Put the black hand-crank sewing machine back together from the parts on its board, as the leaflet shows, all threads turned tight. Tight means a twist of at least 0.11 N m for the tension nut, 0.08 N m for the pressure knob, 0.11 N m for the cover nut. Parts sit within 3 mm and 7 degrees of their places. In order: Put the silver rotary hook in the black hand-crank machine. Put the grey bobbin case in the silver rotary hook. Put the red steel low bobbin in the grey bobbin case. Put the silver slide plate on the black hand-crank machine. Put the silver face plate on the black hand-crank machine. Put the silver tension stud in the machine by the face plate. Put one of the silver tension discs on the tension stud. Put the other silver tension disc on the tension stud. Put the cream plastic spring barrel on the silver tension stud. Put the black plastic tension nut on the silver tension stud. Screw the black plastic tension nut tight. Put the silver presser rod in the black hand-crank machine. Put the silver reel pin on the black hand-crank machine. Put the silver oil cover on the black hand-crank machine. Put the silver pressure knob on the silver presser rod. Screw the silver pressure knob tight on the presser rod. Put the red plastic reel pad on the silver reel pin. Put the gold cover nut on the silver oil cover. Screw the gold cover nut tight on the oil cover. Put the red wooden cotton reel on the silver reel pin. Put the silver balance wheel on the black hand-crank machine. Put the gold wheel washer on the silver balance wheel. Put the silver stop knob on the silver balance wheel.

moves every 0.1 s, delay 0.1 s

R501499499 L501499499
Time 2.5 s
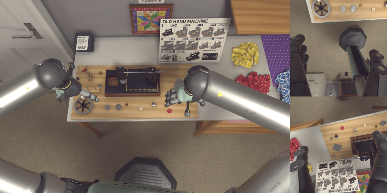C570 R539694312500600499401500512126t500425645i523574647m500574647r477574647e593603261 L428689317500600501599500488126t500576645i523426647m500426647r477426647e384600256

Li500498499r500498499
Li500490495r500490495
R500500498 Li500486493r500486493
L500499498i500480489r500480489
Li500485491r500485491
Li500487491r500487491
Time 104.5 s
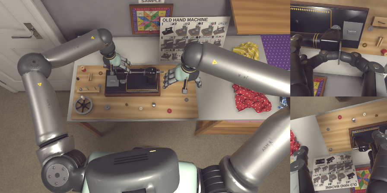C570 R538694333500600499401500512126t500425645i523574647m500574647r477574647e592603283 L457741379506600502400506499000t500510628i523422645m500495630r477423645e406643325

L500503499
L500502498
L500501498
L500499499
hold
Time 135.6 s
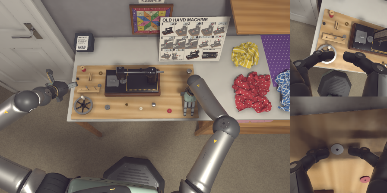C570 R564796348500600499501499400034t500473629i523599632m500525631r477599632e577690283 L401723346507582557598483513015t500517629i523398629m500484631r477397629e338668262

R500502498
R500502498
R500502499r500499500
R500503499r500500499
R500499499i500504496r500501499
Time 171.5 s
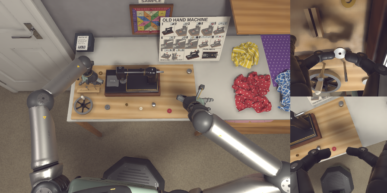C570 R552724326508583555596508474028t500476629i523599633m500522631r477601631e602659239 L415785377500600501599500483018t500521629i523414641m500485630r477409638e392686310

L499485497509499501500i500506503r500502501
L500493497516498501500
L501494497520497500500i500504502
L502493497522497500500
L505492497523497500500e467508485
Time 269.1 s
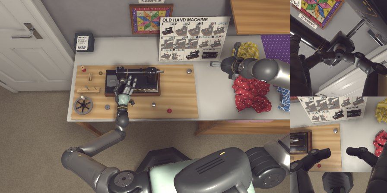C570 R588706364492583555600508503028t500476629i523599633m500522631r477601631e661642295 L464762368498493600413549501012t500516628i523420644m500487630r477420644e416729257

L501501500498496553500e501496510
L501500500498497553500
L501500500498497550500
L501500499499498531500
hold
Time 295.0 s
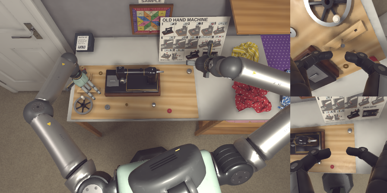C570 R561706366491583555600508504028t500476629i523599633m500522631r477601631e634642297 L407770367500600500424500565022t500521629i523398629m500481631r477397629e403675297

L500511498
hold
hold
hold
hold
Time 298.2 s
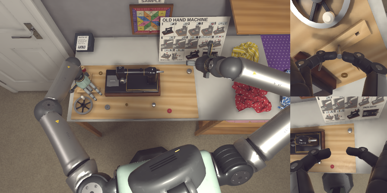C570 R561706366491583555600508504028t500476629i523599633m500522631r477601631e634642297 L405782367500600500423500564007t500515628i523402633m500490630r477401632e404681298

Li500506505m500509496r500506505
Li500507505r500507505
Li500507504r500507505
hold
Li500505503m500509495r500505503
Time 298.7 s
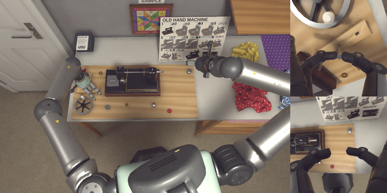C570 R561706366491583555600508504028t500476629i523599633m500522631r477601631e634642297 L405782367500600500423500564007t500515628i523412640m500490630r477410639e404681298

Li500507504r500503502
hold
Lr500502501
Li500503501r500501500
hold
Li500502501r500502501
L500498498i500502501r500504502
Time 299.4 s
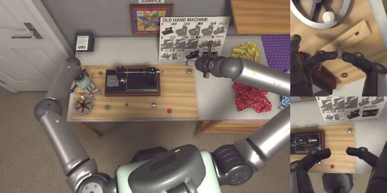C570 R561706366491583555600508504028t500476629i523599633m500522631r477601631e634642297 L405782367500600500423500564007t500515628i523420644m500490630r477415642e404681298

L500493498
L500488499
L501485499r500502501
L501483499
L500480499
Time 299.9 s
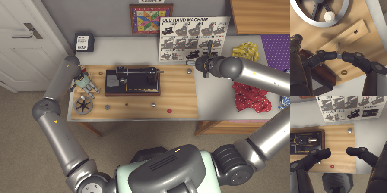C570 R561706366491583555600508504028t500476629i523599633m500522631r477601631e634642297 L405778367500600501423500564007t500515628i523422645m500490630r477419644e404678297

L502478499500501500500e502486501
L513473503499504500500
L525468507499507500500
L537463510500509500500
L543459511500510500500
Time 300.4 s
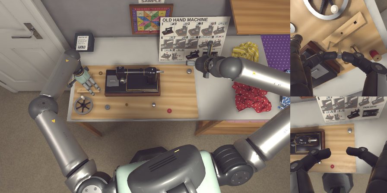C570 R560706366491583555600508504028t500476629i523599633m500522631r477601631e634641297 L410765369500600500427500568007t500515628i523422645m500490630r477420644e405670298

L544457509499513500500e529471512
L544456507500515499500e531469512
L543456507500516499500e532468508
L544456507500517499500e537469508
L544460508500516500500e540476509
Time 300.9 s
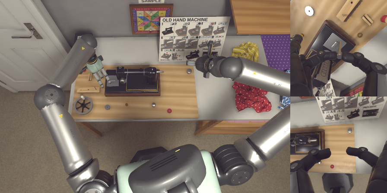C570 R561706366491583555600508504028t500476629i523599633m500522631r477601631e634642297 L434742374501600500446500584007t500515628i523422645m500490630r477420644e419654302

L546463510500514500500e546480510
L546466511500514499500e551482510
L541474510500512500500e549490508
L526491506500507500500e532500507
L512505502500504500500e514506505
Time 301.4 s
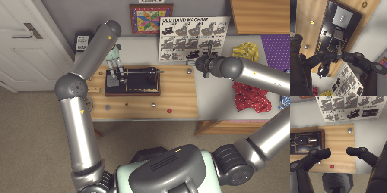C570 R561706366491583555600508504028t500476629i523599633m500522631r477601631e634642297 L458723380500600500470500596007t500515628i523422645m500490630r477420644e442643306

L501507499
L498503498
hold
hold
hold
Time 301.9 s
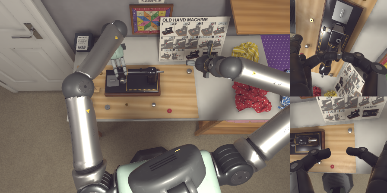C570 R561706366491583555600508504028t500476629i523599633m500522631r477601631e634641297 L461725381500600500474501597007t500515628i523422645m500490630r477420644e445644307

hold
L498500497
hold
hold
hold
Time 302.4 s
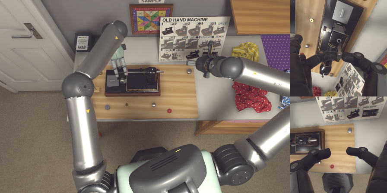C570 R561706366491583555600508504028t500476629i523599633m500522631r477601631e634642297 L462725380500600500474501597007t500515628i523422645m500490630r477420644e444644307

hold
L500501498
L500503498499500500500
L501504497498500500500
L501504497
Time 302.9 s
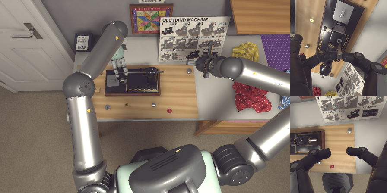C570 R561706366491583555600508504028t500476629i523599633m500522631r477601631e634642297 L462726380500600498474502596007t500515628i523422645m500490630r477420644e445644307

L500504498
L499503498
hold
L499501498
L499501498
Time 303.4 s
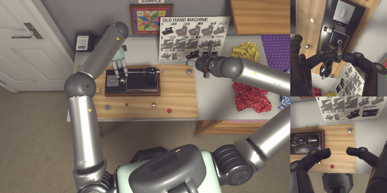C570 R561706366491583555600508504028t500476629i523599633m500522631r477601631e634642297 L462728380500600498474502596007t500515628i523422645m500490630r477420644e445646308

L499502498
hold
L499501498
L499502498
L499504498
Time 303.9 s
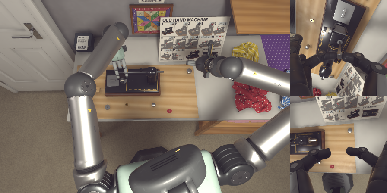C570 R561706366491583555600508504028t500476629i523599633m500522631r477601631e634642297 L462729380500600498474502596007t500515628i523422645m500490630r477420644e445646308

L499505498
L499505498
L499505498
L499505498
L499505498
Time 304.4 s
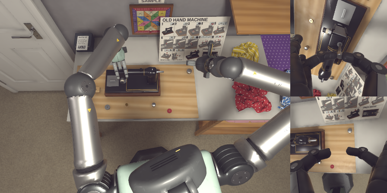C570 R561706366491583555600509504028t500476629i523599633m500522631r477601631e634642297 L462732380500600498474502596007t500515628i523422645m500490630r477420644e444648308

L499505498
L500505497
L500505497
L499505498
L499505498
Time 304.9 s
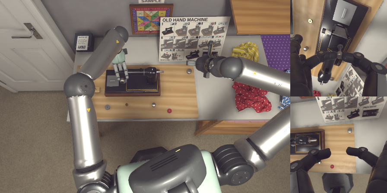C570 R561706366491583555600508504028t500476629i523599633m500522631r477601631e634642297 L462735380500600498474502596007t500515628i523422645m500490630r477420644e443649309

L499505498
L499505498
L499505498
L499505498
L499505498
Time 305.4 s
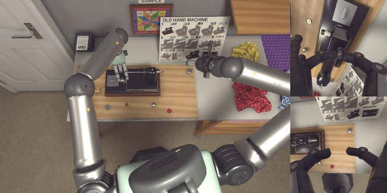C570 R561706366491583555600509504028t500476629i523599633m500522631r477601631e634642297 L462738380500600498474502596007t500515628i523422645m500490630r477420644e443651309

L499505498
L500504498
L500503498
L499502498
L499502498
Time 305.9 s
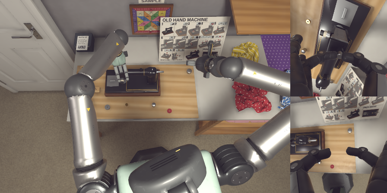C570 R561706366491583555600508504028t500476629i523599633m500522631r477601631e634642297 L462741380500600498474502596007t500515628i523422645m500490630r477420644e442652310

L499502498
L499502498
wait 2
L499501498t500496499m500507496r500501500
Lt500499500m500503499
Lt500501500m500500501r500499500
Lm500499500r500499500
Lt500501500
Lt500502500m500499499
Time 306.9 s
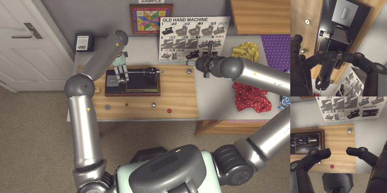C570 R561706366491583555600509504028t500476629i523599633m500522631r477601631e634642297 L462742380500600498474502596009t500515627i523422645m500489631r477419644e442653310

Lt500504501m500497500
Lt500507502i500492496m500492500r500493496
Lt500507501i500486492m500493500r500488493
Lt500503501i500484491m500496500r500484489
Lt500500501i500487491r500485489
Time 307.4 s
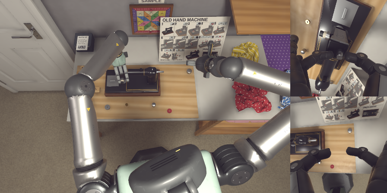C570 R561706366491583555600508504028t500476629i523599633m500522631r477601631e634642297 L462742380500600498474502596022t500521628i523413641m500482630r477412640e442653310

Lt500498500i500489491
L499498498i500495496r500493495
L499493498t500499500i500491493
L499488498
L499487498i500496496r500500499
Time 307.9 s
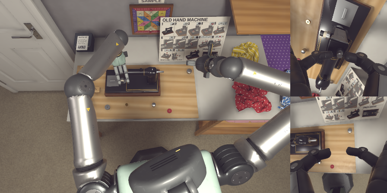C570 R561706366491583555600508504028t500476629i523599633m500522631r477601631e634642297 L462740380500600498474502596021t500520629i523400632m500482630r477398630e442652310

L500488498i500498498r500498498
hold
L499497499i500496497r500497498
Lr500496497
Li500498498r500498498
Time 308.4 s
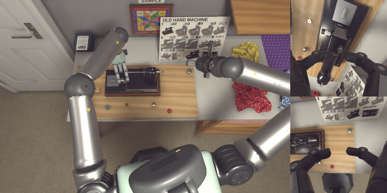C570 R561706366491583555600509504028t500476629i523599633m500522631r477601631e634642297 L462736380500600498474502596021t500520629i523398630m500482630r477399631e443650309

L497500497t500498500m500501500
L489501496t500499499i500501501m500502499
L478504496t500497499i500504503m500505498r500501501
L467510491500499500500t500501500i500501500m500500501r500498498
L460516486501498499500t500498499i500501501m500503499r500499499
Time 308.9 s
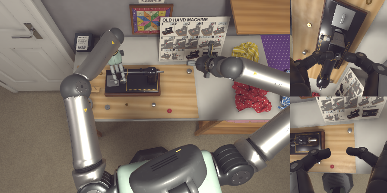C570 R561706366491583555600509504028t500476629i523599633m500522631r477601631e634642297 L456738379500600498474502596017t500519628i523399631m500484629r477400632e440650308

L457523484501498499500t500500501i500497498m500499501r500498498
L456529484501497500500t500499500i500499499m500502500
L459533485501497500500t500499501i500499499m500499501r500496497e466521491
L460533486501497500500e469523491
L459533485501498501500e471524490
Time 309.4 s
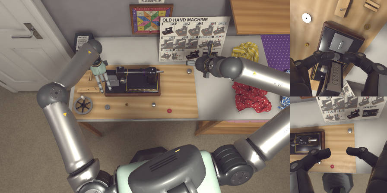C570 R561706366491583555600509504028t500476629i523599633m500522631r477601631e634642297 L433753372501600499469501595016t500518629i523398629m500485630r477399631e419656303

L462530485501498501500r500499499e474525490
L471527487
L480525490501498500500
L491520495
L498517497
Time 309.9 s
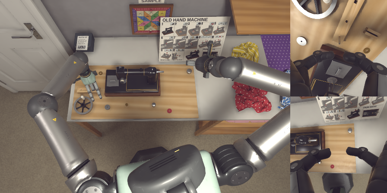C570 R560706366491583555600508504028t500476629i523599633m500522631r477601631e634642297 L417769367500600501466500594016t500518629i523397629m500484630r477397629e406667298

L500509499
hold
L500499499
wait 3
L501499499
hold
